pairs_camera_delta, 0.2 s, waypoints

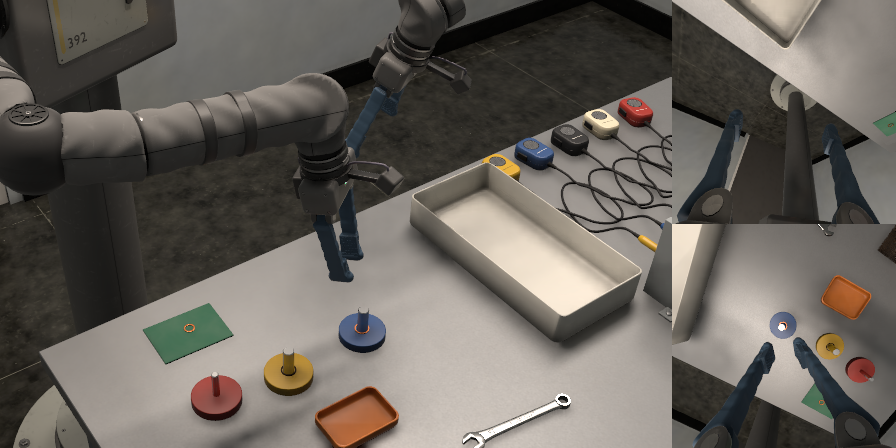R 13 52 1301, 16 78 60, -31 62 -72, 31. L 55 -156 1504, -33 62 71, -47 55 -69, 124. Camera 1005, 3 -78 -63

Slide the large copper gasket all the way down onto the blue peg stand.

done
